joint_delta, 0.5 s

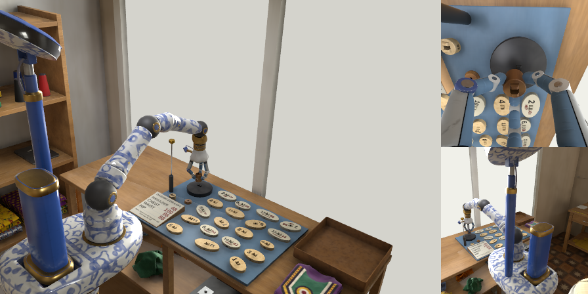R joints -15 56 -18 60 16 66 27, 662 68 950, 0 -1 -100, 88 -48 0, 29, tips 0 -23 146, 20 11 146, -19 11 146. Torso joints 580. Base. Camera -672 -1130 1960, 70 57 -43, 64 -77 4

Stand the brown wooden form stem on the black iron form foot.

R501517501477503500511486t500503499i495497497m501498500 B500500500
